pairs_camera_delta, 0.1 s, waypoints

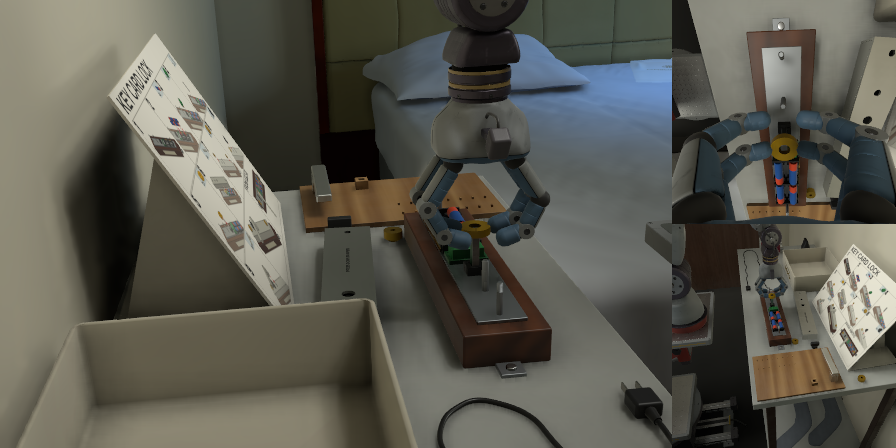R 147 18 835, 6 94 34, -100 8 -5, 25, tips 19 -20 131, 18 20 131, -18 21 131, -18 -21 131. Camera 1205, -5 -93 -36

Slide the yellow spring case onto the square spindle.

position x=+0 y=+3 z=+1 thumb thumb_x=+0 thumb_y=+0 thumb_z=+0 index index_x=+0 index_y=+0 index_z=+0 middle middle_x=+0 middle_y=-8 middle_z=-3 ring ring_x=+0 ring_y=+7 ring_z=-3
